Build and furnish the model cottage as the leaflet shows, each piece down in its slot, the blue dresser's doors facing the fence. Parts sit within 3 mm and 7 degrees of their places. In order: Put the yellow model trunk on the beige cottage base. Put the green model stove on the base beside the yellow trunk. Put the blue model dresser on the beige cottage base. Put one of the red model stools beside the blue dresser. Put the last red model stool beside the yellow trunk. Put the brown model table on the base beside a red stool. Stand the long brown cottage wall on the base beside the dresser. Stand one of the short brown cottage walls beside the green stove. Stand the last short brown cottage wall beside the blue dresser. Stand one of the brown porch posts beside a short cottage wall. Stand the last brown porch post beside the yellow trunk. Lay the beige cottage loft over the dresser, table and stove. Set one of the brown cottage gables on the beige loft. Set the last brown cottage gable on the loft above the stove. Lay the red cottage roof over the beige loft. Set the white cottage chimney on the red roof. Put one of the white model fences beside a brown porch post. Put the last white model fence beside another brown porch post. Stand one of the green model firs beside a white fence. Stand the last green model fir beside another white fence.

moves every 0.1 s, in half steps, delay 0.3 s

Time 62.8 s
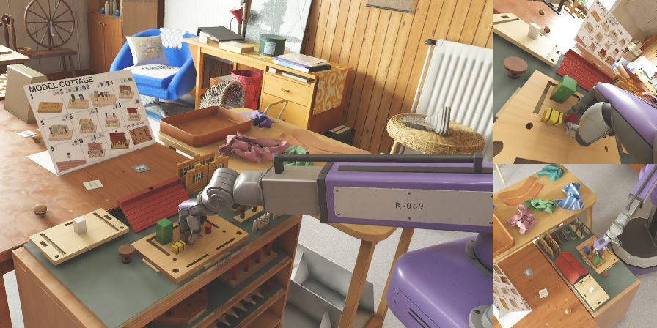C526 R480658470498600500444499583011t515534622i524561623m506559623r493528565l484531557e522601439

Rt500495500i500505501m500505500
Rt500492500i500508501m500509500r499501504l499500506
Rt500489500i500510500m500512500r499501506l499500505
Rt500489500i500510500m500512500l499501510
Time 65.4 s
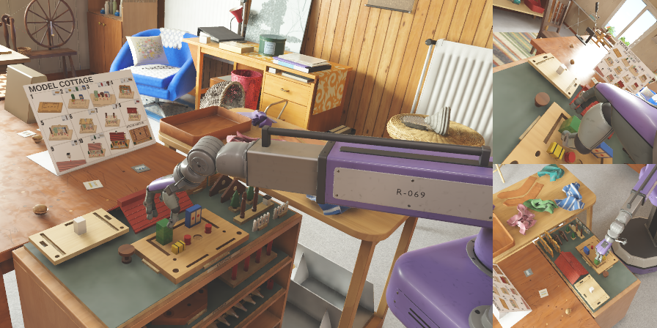C526 R462642462499600500415499553043t515518622i524576623m506577623r492532578l482532571e511588440

R459528479499480502500
R471532485499490502500
R484526491
hold
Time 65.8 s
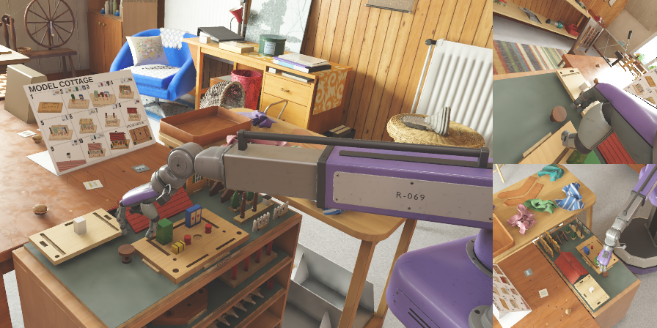C526 R450647456501600500403501522043t515518622i524576623m506577623r492532578l482532571e501593444

hold
hold
hold
hold
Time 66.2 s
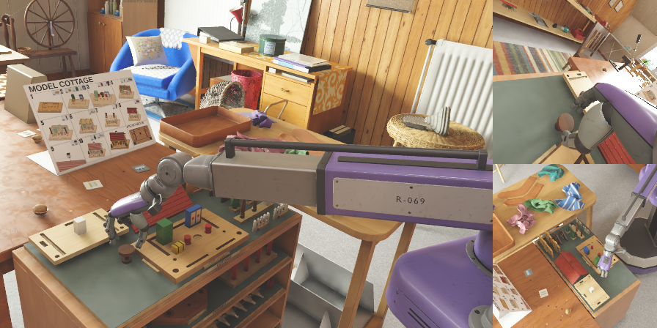C526 R445652454500600500402500518043t515518622i524576623m506577623r492532578l482532571e497597444

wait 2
R503504499
R503510499502502501500
R503516499
R503520499
R500520500
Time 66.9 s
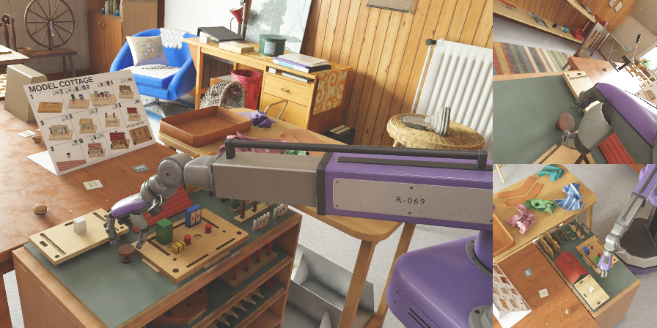C526 R445653454500600500402500518043t515518622i524576623m506577623r492532578l482532571e497597444

R500516500
hold
R503502499
hold
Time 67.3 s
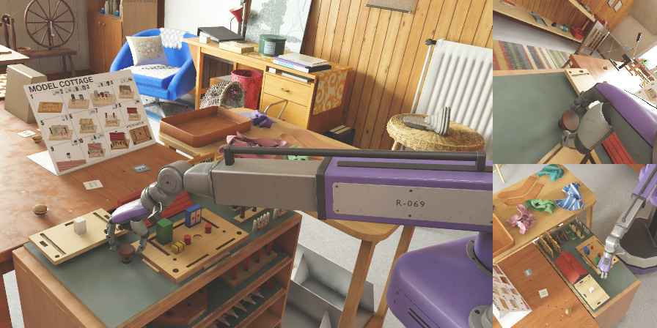C526 R445657454500600500402500519043t515518622i524576623m506577623r492532578l482532571e497601443

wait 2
Rt500504500i500497500m500496500
Rt500505500i500496500m500494500
Rt500505500i500496500
Rt500504500i500496500m500494500
Rt500504500i500497500m500494500
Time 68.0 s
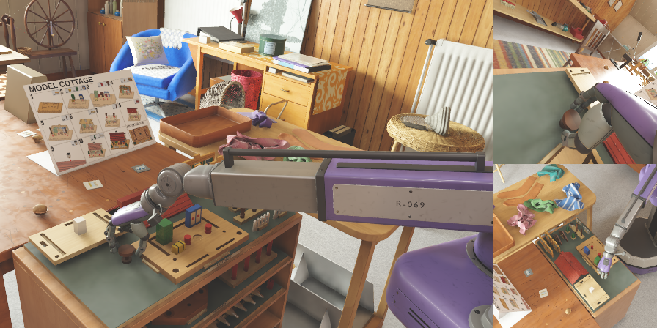C526 R445658454500600500402500519042t515519622i524576623m506576623r492532578l482532571e497602443

Rt500499500i500496500m500499500
Rt500504499i499500500m500498499
Rt501510497i499498500m500495498r500499497l501500498
Rt502517495i499496499m500492497r500499496l502499496
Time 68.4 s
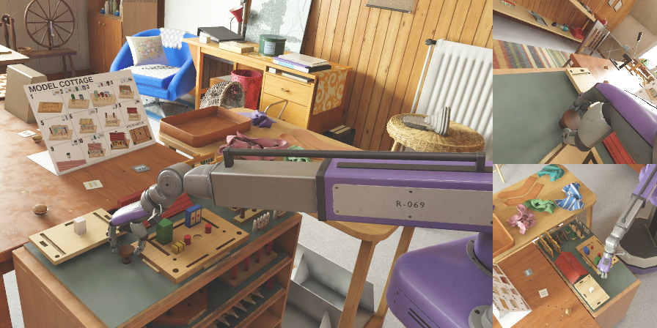C526 R445658454500600500402500519033t515523622i524571623m506569624r492532578l482532571e497602443

Ri499494499
R506486499t501515496i499492499m499491497r500499496l502499496
R508468498r500499496l502499496
R528450495r500499496l501499496
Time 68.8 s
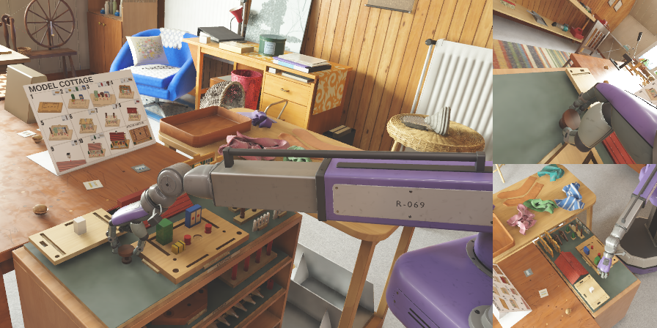C526 R445658454500600500402500519031t515525621i523571623m507569623r492531576l482531568e497602443

R558442489r500499496l501499496
R592444490t500515496r500499496l501500497
R616458500r500499496l501500497
R622470524r500499496
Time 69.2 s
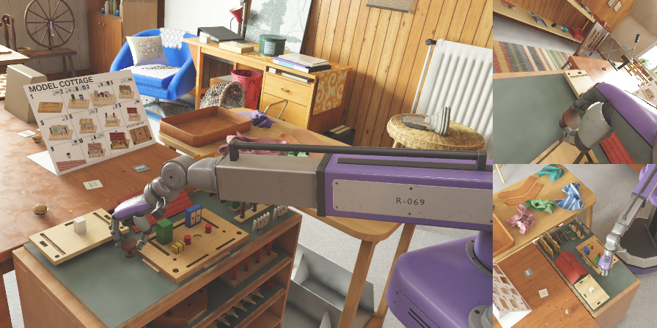C526 R449652453500600500402500519030t515525621i523571623m506569623r492530572l484530563e499598443

R617476552
R598482577r500499496l500501499
R573494592499498497500
R551510588
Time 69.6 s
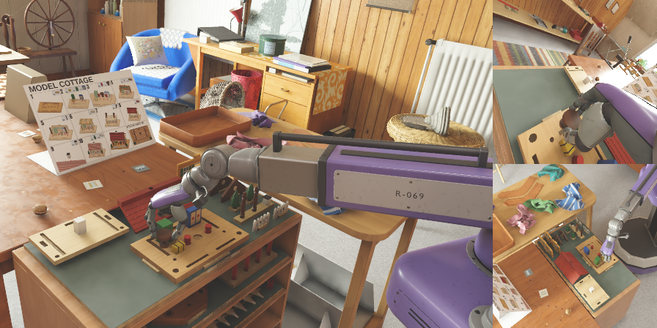C526 R470644455499600500402499519030t515525621i523571623m506569623r492529568l484530559e519590442

R533528576r499500497l500501499
R519540554
R510542531
R506532512
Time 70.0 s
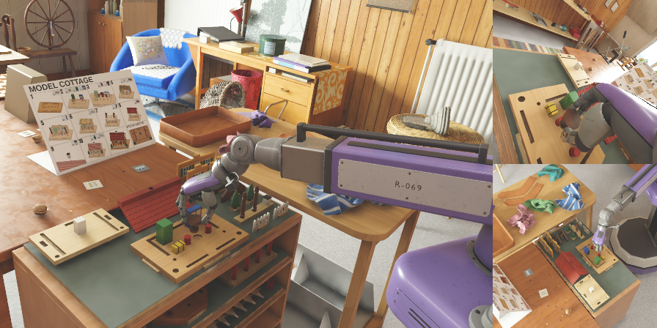C526 R484644471500600500402500518030t515525621i523571623m506569623r493528566l483531558e532589455

R505514503
hold
hold
R500498500
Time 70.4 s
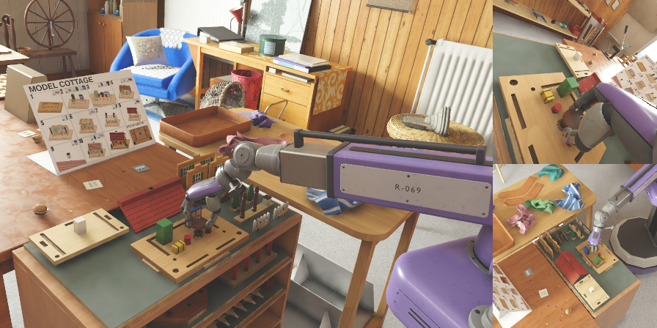C526 R486652477500600500402500518030t515525621i523571623m506569623r492528564l483531557e534595461

hold
hold
R503498499
hold
hold
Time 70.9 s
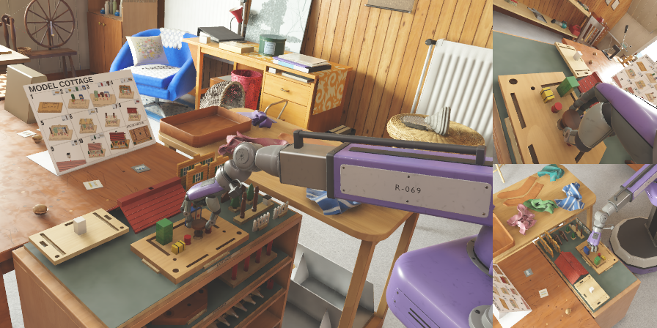C526 R486652477500600500402500518030t515525621i523571623m506569623r492528564l483531557e534596461

R503502499497500505500
R503506502493500507500
R503508502
R502508501t500514497i500493499r500501498
R503510499
R503510499
R503506499
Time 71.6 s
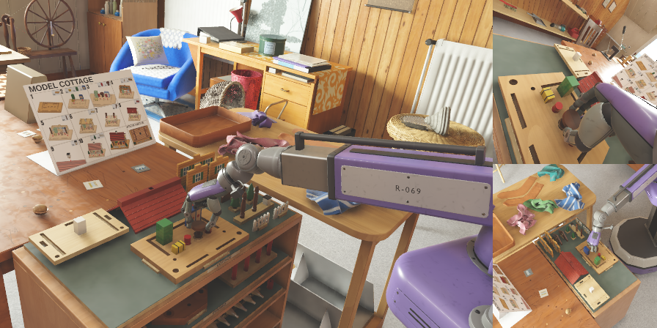C526 R486653478497600497402498518030t515525621i523571623m506569623r492528564l483531557e535598463

hold
hold
hold
hold
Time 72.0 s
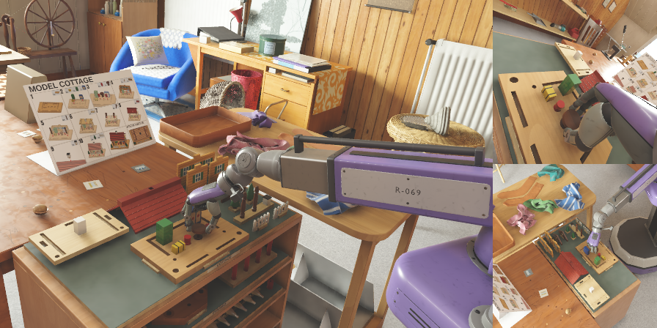C526 R486655477497600497402498518030t514524622i524570623m506569623r492529564l483531556e535599463

Rt501507498i500497499m500496499r500500499
Rt500499500i500499500m500499500r500499500l500500501
Ri500501500m500501500r499500500l499500500
Rr500500499l501500500
Rt500499500i500501500m500501500r500501500l501500500
Ri500501500m500501500l501500500
Rt500495500i500505500m500506500l500500501
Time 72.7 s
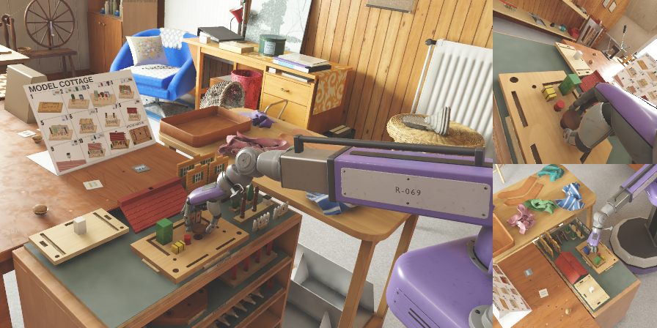C526 R486655477497600497402498518033t514523622i524571623m506570623r492528564l482531557e535599463

Rt501495500m500506500r500500505l500499505
Rt501497500r500499506l500500509
Rr499501509l500501510
Rl500501505
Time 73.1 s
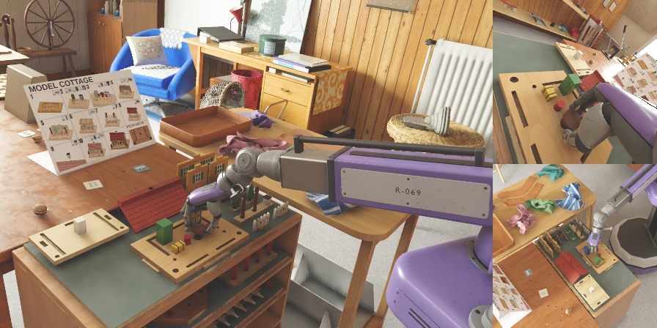C526 R486655477497600497402498518039t514520622i524575623m506574623r492529565l483531557e535599463

Rr499502505l500501502
Rr500501503l500501502
Rr500501503
Rl500501505
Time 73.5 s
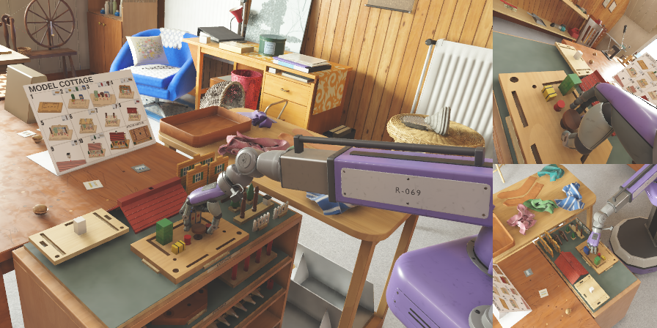C526 R486655477497600497402498518044t514518622i524577623m506577623r491530575l482531566e535599463

hold
R503488499l500500503
R503476499
R503472499
R500482500
hold
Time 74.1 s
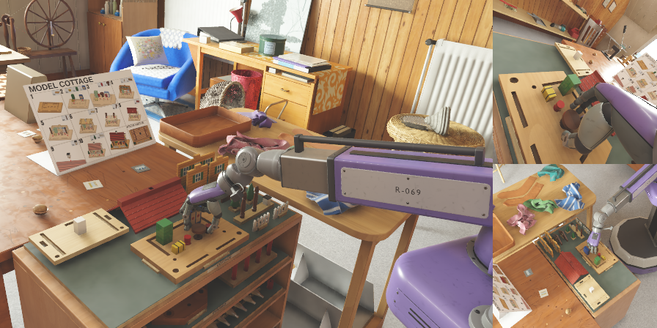C526 R486654477497600497402498518044t514518622i524577623m506577623r491531578l482532570e535599463

hold
R503498499
R502494501t501502500i500497500m500497500
R501476506t501505500i500494500m500494500
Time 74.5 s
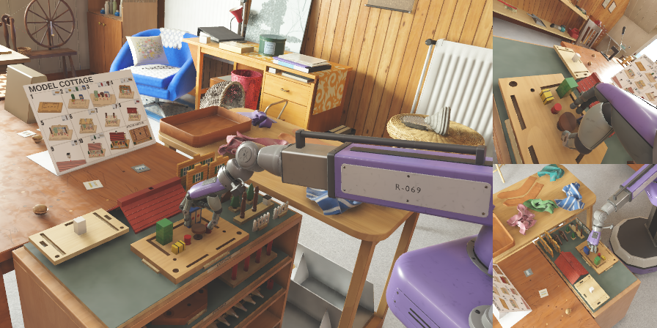C526 R486651477497600497402498518044t514518622i524577623m506577623r491531578l482532570e535596463

R501458516t500509500i500491500m500491500
R499448543500504500500t500511500i500489500m500490500
R495448577500510500500t500511500i500494500m500494500
R492460604501518498500t500504500i500494500m500494500
R491474615503524499500t500504500
